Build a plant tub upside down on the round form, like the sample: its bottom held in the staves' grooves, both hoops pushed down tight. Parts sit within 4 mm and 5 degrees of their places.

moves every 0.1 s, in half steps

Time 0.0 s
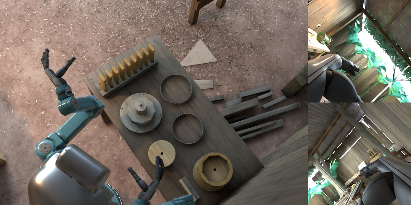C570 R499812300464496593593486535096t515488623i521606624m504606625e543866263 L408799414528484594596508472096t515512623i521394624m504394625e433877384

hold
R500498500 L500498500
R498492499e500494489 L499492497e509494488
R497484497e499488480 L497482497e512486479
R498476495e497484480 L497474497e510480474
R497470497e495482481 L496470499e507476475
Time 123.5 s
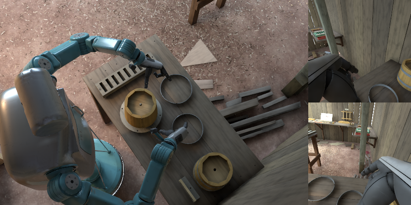C570 R531837345482582555595500531071t515488623i515605624m506544575e487833253 L514836399519579441405500469071t515512623i516395624m506457574e422833448

R502544501e500552506 L502544501e504552495
R500554500e499556504 L500554500e501556496
R500552500e501554503 L500554500e501554498
R499544502e503550503 L500544500e504550500
R499542502e505548504 L500540500e506546500
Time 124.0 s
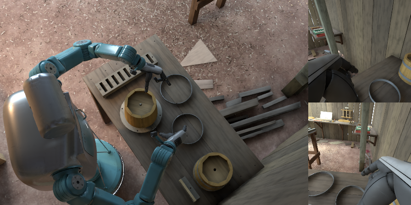C570 R531850345483582555595500531071t515488623i515605624m506544575e487847254 L514850399519579441405500470071t515512623i516395624m506457574e423847447

R500544500499500502500e503550503 L500544500499500502500e506548502
R500544500e505548504 L500544500e506548502
R500540500e506546502 L500540500e506546502
R500540500e506546502 L500540500e506546502
R500540500e506548502 L500538500e506546502
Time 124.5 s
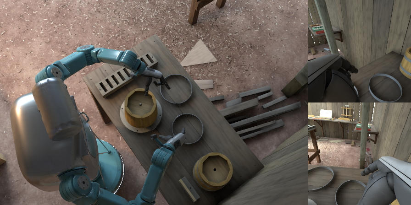C570 R531860345482582554595501531071t515488623i515605624m506544575e489860255 L514860399518579441405499470071t515512623i516395624m506457574e424860447

R500540500e506548502 L500540500e506548502
R500538500e506548502 L500538500e506548502
R500530500e509546504 L500532500501500498500e507546503
R498518499501500498500e509536505 L500518500e510534502
L498504499
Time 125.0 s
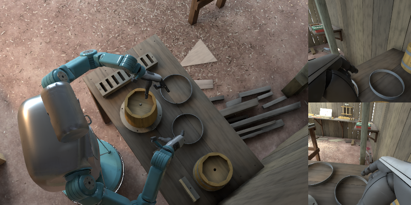C570 R531870345482582555595500531071t515488623i515605624m506544575e491872256 L514870399519579441405500469071t515512623i516395624m506457574e426872448

R500498500
hold
hold
hold
hold
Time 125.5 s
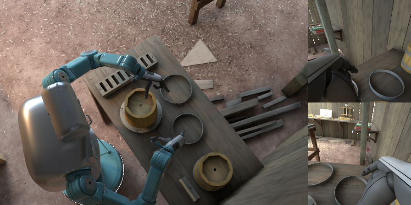C570 R531870345483582555595500531071t515488623i515605624m506544575e491873256 L514870399519579441405500469071t515512623i516395624m506457574e426872448

hold
hold
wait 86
R504502512 L503496503
R508506529 L505492508
R514512553502500501500 L509490521502502501500
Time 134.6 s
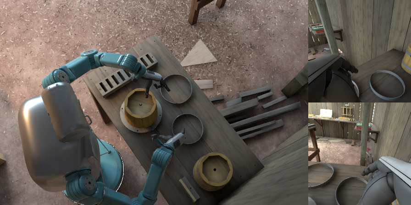C570 R533871349483582555595500531071t515488623i515605624m506544575e492873258 L515869400519579441405500470071t515512623i516395624m506457574e427872448

R520520570502502501500 L514490535504502501500
R525528580502502501500 L521490551506502502500
R525538585504502501500 L528496562506502502500
R524544584504502500500 L533504570506502502500
R522548581504504500500 L535512577506502500500
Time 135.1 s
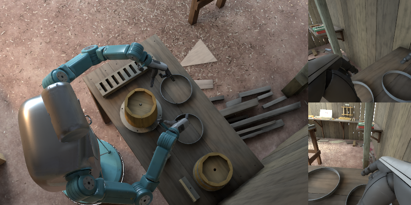C570 R539880371482580557596500530071t515488623i515605624m506544575e494875276 L522868416516582445404500472071t515512623i516395624m506457574e429866451

R523552579 L536522580506500500500
R522554577504502501500 L536532580506500502500
R522556571504504500500 L535542577506502502500
R520558565504504500500 L533550575506502500500
R518554560 L530562567
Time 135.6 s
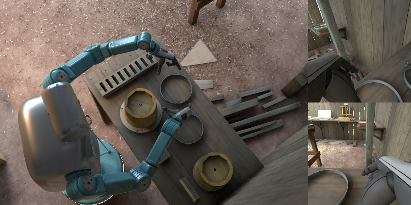C570 R545895390483578560596500528071t515488623i515605624m506544575e492876293 L532879437514585449404500473071t515512623i516395624m506457574e433863451

R516552553504502501500 L527568558504500501500
R513546544 L522574549506500502500
R512542535503502499500 L515574538
R509534527 L512570526503500499500
R505526521e504488519 L509564516503500499500
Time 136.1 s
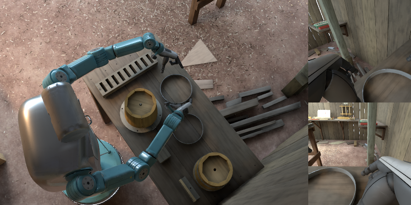C570 R548905400483577561596500527071t515488623i515605624m506544575e490874305 L536896447513586450403500474071t515512623i516395624m506457574e437865447

R505520515500502500500e507486509 L505558510
R505516508e506488507 L502552507502500501500
R502510507e505492504 L500538504
R500506504e504494501 L502524501
R501504503502500501500e503496499
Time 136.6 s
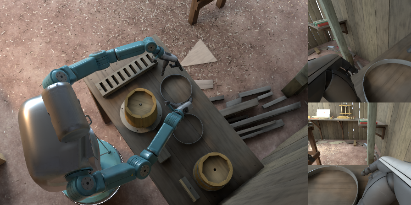C570 R549909403483577562597500526071t515488623i515605624m506544575e492871307 L537909449513586451403500474071t515512623i516395624m506457574e439867444

L500502500
hold
hold
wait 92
R500510500 L500512500
R498524499e499498504 L500524500
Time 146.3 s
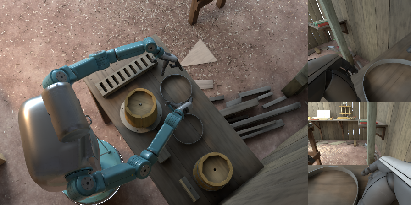C570 R549910403483576562597500526071t515488623i515605624m506544575e492871307 L537910449513586451403500474071t515512623i516395624m506457574e439867444

R497534503498502499500e500494506 L500534496502500501500
R499536504e503492510 L500536494
R499528508500500500500e501492513 L501530492
R498516510e501492513 L504516491
R498504512e501490513 L504504489
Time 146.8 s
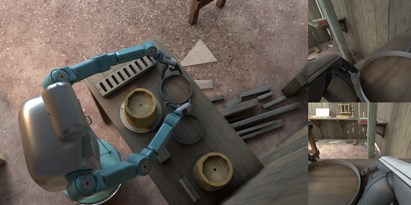C570 R549917405484577562597500526071t515488623i515605624m506544575e492869309 L537917447513587452403500474071t515512623i516395624m506457574e440869441

R498500512e499490513 L503500486
R495500513e499490513 L503500486
R496500511e500490511 L502500488
R496500511e500490511 L504500489t501500500
R496500511t502501501e501492509 L504500489
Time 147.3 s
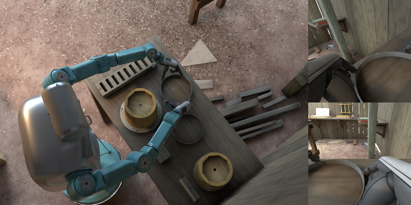C570 R548918407484577562597500525074t513486622i514607623m506544575e492866312 L538917445513587453403500474073t513513622i514394623m506457574e440870441

Rt503502501e500494506 Lt503499501
Rt504504501i502498501 Lt504499501
Rt505505502 Lt505498501i503501501
Rt505505502i502496502
R495496507t506505502i503496502 Lt505497501
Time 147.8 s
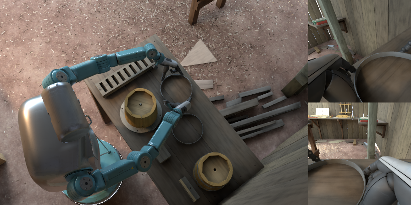C570 R548918407484577562597500525076t513485622i514608622m506544575e492865313 L538917445513587453404500474074t513514622i514393623m506457574e440870441

R495492507t506506502i503495502 L503496493t506497501i504503501
R495486507i503494502 L503488493
R495470507t506506502e514488490 L501472492498502499500i504503502
R495452509t506507503i503493503e526476482 L502456490i504504502
R493432508t507508503e530470477 L501436492t505496501
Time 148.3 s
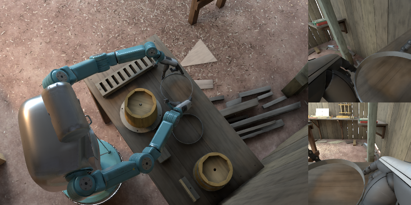C570 R548912407484577561597500525076t513485622i515608623m506544575e496863309 L538912445513587452403500474074t514513622i515392623m506457574e439869442

R491418507i503492503e528470477 L500420489t506496501
R487408506t507508503 L496410488i503506502
R481406504t507509503 L490408486496502499500
R473406503504498501500i503492503 L483408483494502498500
R466410500t508510503 L476412480494502500500t506496501i503507503
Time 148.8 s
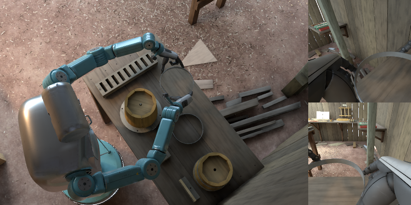C570 R546890406484577562597500525075t514486622i515608623m506544575e502856302 L535889444513586451403500474073t515512622i515392623m506457574e436864449

R457414494504500501500t508510503i503491503e518476475 L466418476492502499500
R448420491t508510503i503490503 L457426473491502496500i503508503
R434432488504498501500i503489503 L444436468491502496500i503509503
R425444484504498501500t508511503 L434446464490502498500t507497500i503509503
R418456479506500502500 L427458461490504498500i503510503
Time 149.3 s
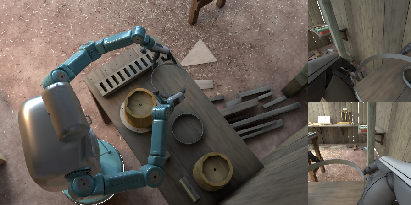C570 R532871401484576563597500524075t514486622i515608623m506544575e506853294 L522871439515583446403500474072t514512623i515392623m506457574e426863455

R412466477t509512504i503487504 L423470460488504498500t508496500
R410476477504498501500i503486504 L419480459488502498500i503511503e424502520
R409486476504498501500t509513504i503484505 L418488458488502498500t505496501i503512504
R407494475504498501500i503483505 L416496457488504498500t503496501i503514504
R409500476506500502500 L416502457488504498500t506495501i504515504
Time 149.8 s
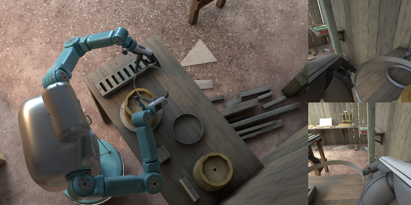C570 R510866393484574566597500524074t515485622i515606624m506544575e505857288 L500866431516578439403501475074t513514621i514394623m506457574e405863461

R413504475t508514504i503484504 L420506457490504498500t501493501i504515504
R419506477504498501500t508515504 L426510459490504498500t506493502i505515504
R428510481504498501500t508516504 L433514464489504500500t507493503
R437512486e489518506 L442514467489504500500e444524474
R452510492e491512507 L455512472492504499500t503491503
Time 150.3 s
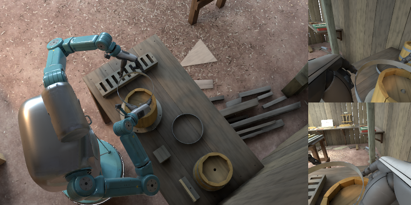C570 R491868386484572568597500523074t516484622i515603624m506544575e501864286 L482868424517573434403500475074t512516620i514398624m506457574e384865458

R467506498504500501500t507516504e493510508 L471510476t507491503
R481502504t507515504 L486506482t506491502i505512503
R491500507t507514504 Lt506492503i506513503
Rt507513504i504487503 Lt507492502
Rt507512503 Lt503491503
Rt507512503 Lt507491503
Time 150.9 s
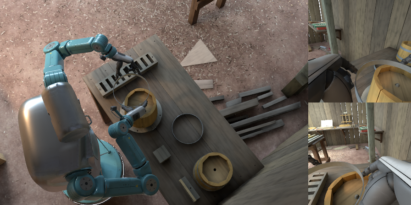C570 R487869384484571568597500522074t515484621i515602624m506544575e501865286 L478869423517572433403500475074t512516620i515398624m506457574e380867456

Rt506511503 L499502487t506492503
Rt506510503 Lt507492503
Rt506509502 Lt505491503 B500500491
Rt507509502 Lt507492503 B501500475
Lt506491503 B501501460
Ri505487503 Lt503491503 B501500454
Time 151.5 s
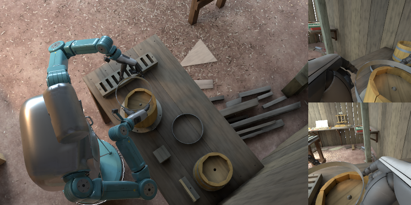C570 R490869378489571569599500516073t515485622i515603624m506544575e498865280 L484869418513572432402500481074t512516620i516398624m506457574e389867457

Rt507507501 Lt505491503 B501500458
Lt508492503 B501500473
Rt507506501 Lt508492503
Rt508506501
Rt507506501 Lt506492503
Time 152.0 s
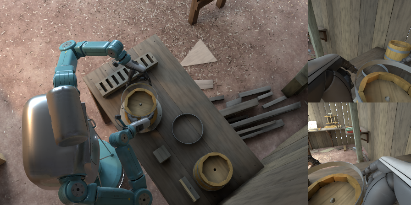C570 R494869371495571570600500507073t515486622i516604624m506544575e493865272 L491869410507572431400500490074t513516620i516397624m506457574e400867457

Rt506506501 Lt504491503
Lt506491503
Rt505506501 Lt503491503
Rt505507501 Lt507491503
Lt506491503
hold
Rt506506502 Li504513503
Rt506506502 Lt507491503
Ri504487503
Lt505491503
Lt507491503
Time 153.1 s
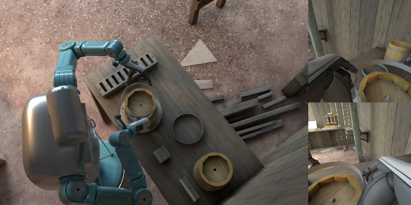C570 R494869371495571570600500507072t513486621i516603624m506544575e493865272 L491869410507572431401500490074t512516620i515397624m506457574e400867457

hold
Lt503491503
hold
Rt506506501 Lt506491503
Lt507492503
Lt509492503
Lt506492503
Ri503487503 Lt507492503
Lt505492503
Lt507492503
hold
Lt503491503
Lt507492503
Lt506492503
hold
Lt508492503
Lt507492503
Ri504487503
Lt505491502
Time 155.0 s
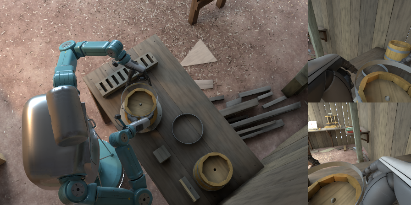C570 R494869371495571570600500507072t513486621i515603624m506544575e493865272 L491869410507572431400500490074t512516620i515398624m506457574e400867457

Lt507492503
hold
Lt503492502
Lt506492502
Lt506492502
Lt508493503
Lt507493503
Lt503492503
Lt506492503
Ri505487503 Lt506492502i505513503
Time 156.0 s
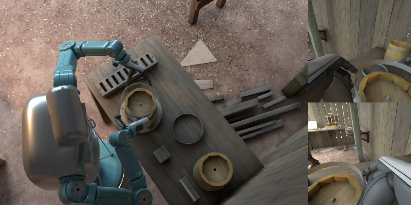C570 R494869371495571570600500507072t513486621i515603624m506544575e493865272 L491869410507572431401500490074t511516620i515397624m506457574e400867457

Lt508492502
Rt506506502 Lt507492503
Lt503491503
Lt506492503
Lt508492503
Rt506508502 Lt507492503
Lt505491503
Lt507492502
Rt506506501 Lt503491502
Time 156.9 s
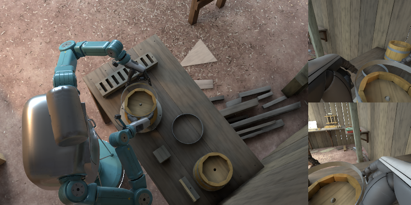C570 R494869371495571570600500507072t513486621i516602624m506544575e493865272 L491869410507572431401500490074t512516620i516398624m506457574e400867457

R496502509 L497504486t507492503
R499506508 L499510487
R499514508t506506502 L499518485t506493503
R502520507 L501524485496504499500t506492502
R501524509i503487504 L501528485t507492502i504513503
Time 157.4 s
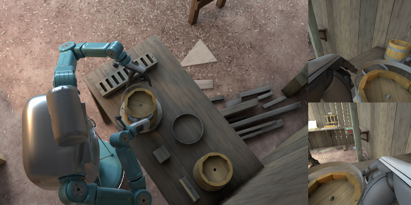C570 R495872370495571570600500507073t513485621i516603624m506544575e492867270 L492872410507571430400500490074t512516620i516398624m506457574e399869456

R499526508500498500500 L501530485t506492502i504512503
R496530509t506507501i503487503 L499534485t507492503
R496534509i504487503 L499538487t506493503
R496540511t507506501e488516493 L497544486t502492502
R498548512t507506502e488516493 L498550484t505492503
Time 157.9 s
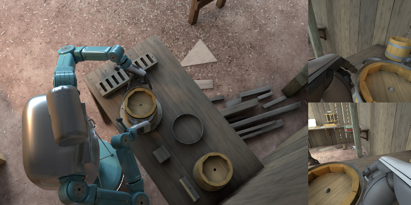C570 R495881370495572569600500507071t512487621i515603624m506544575e489871268 L492881410507571430400501490074t512516620i515398624m506457574e397872453

R497550514 L498554484
R497552514 L498556484t508492503
R494546515503496499500 L496550481t507492503
R494536515 L497540480
R495528518 L497534480t504491502
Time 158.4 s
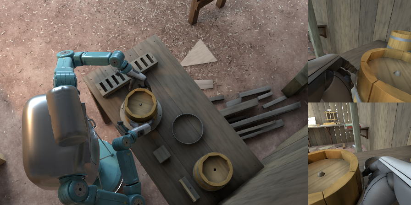C570 R495894370495572569600500507072t511486621i514603624m506544575e484876265 L492894409508571430401501490074t511516620i515398624m506457574e394876449

R495524518e495508509 L498530478t508492503
R493518519e496506509 L498526478t504492503
R494520517i506487503 L496524477t510492503i507513504
R495520518t509507501 L497524480
R496520516 L496522481
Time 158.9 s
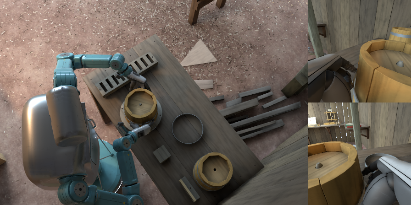C570 R495899371495572569600499508073t510486621i516604624m506544575e483878264 L492899409508571430401501490077t507518619i515395624m506457574e393878447

R494516515t510507502 L496516481i505516504
Rt510506502i502485504 L496512481
R494506515 Li504516504
Rt510507503
hold
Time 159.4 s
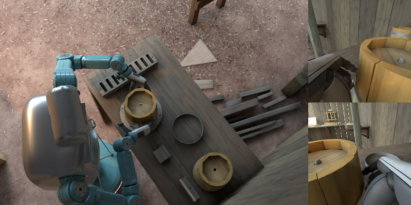C570 R495901371495572569600499508074t510485621i517605624m506544575e482878264 L492901409508571430401502490078t508518619i517394624m506457574e393879446

Rt511508503 Li503516504
R494504515t511510503i502486503 Lt511489504
Rt511509503i501486503
hold
Li503516504
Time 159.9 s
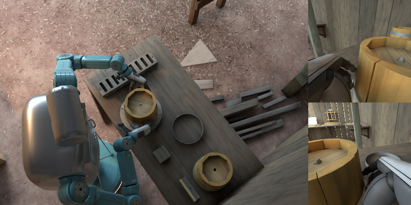C570 R495902371495572569600499508074t510485621i516604624m506544575e482878264 L492902409508571430400502490077t508518619i516394624m506457574e393879446

Lt511490504
R495502513
Li503516504
Rt512509502
hold
Rt512508502 Li503516504
hold
Lt512489505
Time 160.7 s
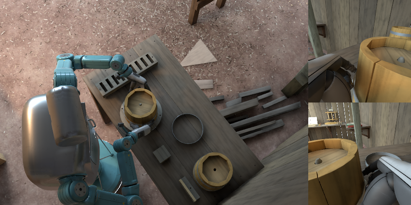C570 R495902371495572569600499509074t510486621i516605624m506544575e482878264 L492902409508571430400502491078t508518619i515394624m506457574e393879446

hold
Ri501485503 Lt512488505
hold
hold
Ri502485504 Lt512488505i503516504
Lt512487505
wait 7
Rt513508503
hold
hold
hold
hold
hold
Ri502486503
Rt513509502
Li504516504
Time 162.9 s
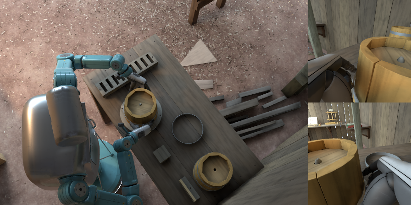C570 R495902371495572569600499509073t511485621i515604624m506544575e482878264 L492902409508571430400502491077t507518619i515394623m506457574e393879446

Rt512508502
Rt512507502
Lt512488504
Rt512506502
hold
hold
Rt512507502
Lt512488504
hold
hold
Ri503486504
Lt512489504
hold
hold
hold
Lt511490504
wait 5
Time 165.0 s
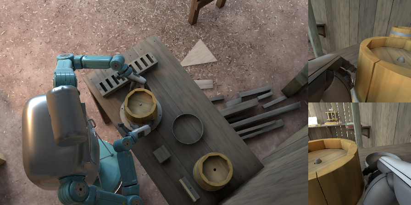C570 R495902371495572569600499509074t510485621i516604624m506544575e482878264 L492902409508571430400502491078t508518619i515394623m506457574e393879446

Lt512489504
Ri502485503
Lt511488505
Rt511507501
Rt511507502 Lt512489504
Lt512489504
Rt511508503
Rt511509503
hold
hold
Rt512509503
Lt511488505
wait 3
Lt512487505
hold
hold
Lt512487505
hold
hold
Lt512486505
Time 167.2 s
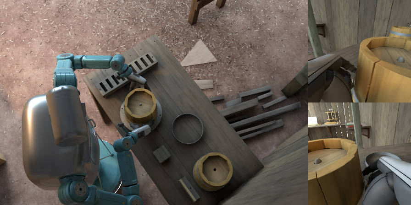C570 R495902371495572569600499509074t511485621i515604624m506544575e482878264 L492902409507571430400501491077t507517619i515394623m506457574e393879446

Rt513508502 Li504516504
hold
hold
hold
Lt512487505
hold
hold
hold
hold
Lt512487504
Lt512488504
hold
hold
Lt511490503
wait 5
L498504482497502503500
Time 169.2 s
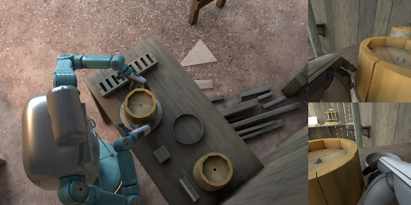C570 R495902371495572569600499509074t511485621i515604624m506544575e482878264 L492902409507571430400501491077t507518619i515394623m506457574e393879446

hold
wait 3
R494498517 L495502485
R492498521 L494500489
R492496521 L493500491
R492496521t513508503 L493500491t512490504
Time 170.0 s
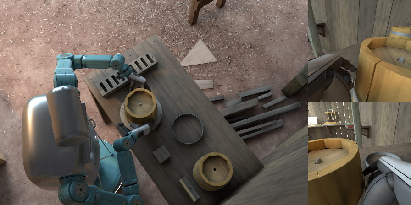C570 R495902371495572569600499508074t510485621i515604624m506544575e482878265 L492902409507571430400501491077t507517619i516394623m506457574e393878447

hold
R492498521 L495502490
R490506520 L495508490
R491512518504500501500t514510503 L494514487
R491518518i504486504 L494518487499502502500i502516504
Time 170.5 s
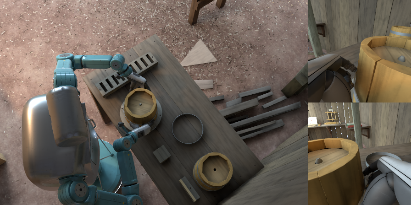C570 R495902372495572569600499509074t510484621i515604624m506544575e482879264 L492902409507571430400501491077t508517619i517393623m506457574e393879446

R493524519503500503500t514509503 L496522488t511490504i501517504
R493526519e491510512 L496524488
R495524519504502501500t513508502e492510514 L495524485
R494522517 L495524485500500504500i501517504
R494524517 L495524485
